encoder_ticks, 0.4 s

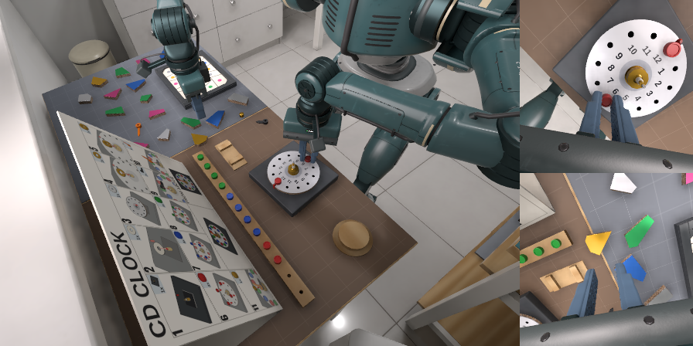R joints 114 41 -116 101 -74 78 74, 463 -195 855, -1 -1 -100, -34 -94 1, 25. L joints 91 32 -94 118 -92 87 -63, 365 78 807, 1 0 -100, 51 -86 0, 14. Torso joints 257. Base. Camera 719 321 1332, -38 -45 -81, -71 70 -6
3344,2519,728,3201,1206,2935,2892,25,3078,2409,981,3390,1005,3035,1328,14,257,0,0,2048

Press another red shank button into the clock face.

3344,2519,728,3201,1206,2935,2892,25,3079,2409,982,3390,1006,3036,1328,29,256,0,0,2048
